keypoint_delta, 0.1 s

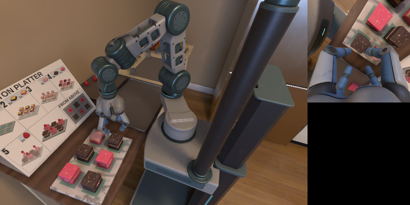R -145 539 469, 0 100 0, -90 0 44, 63, tips 0 -41 157, 41 0 157, 0 41 157, -41 0 158. Base. Camera 645, 3 66 75, 100 -5 0

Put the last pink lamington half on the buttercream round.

R488504555496499509507499496t500502500i496500500m500497500r503500500 B500500500
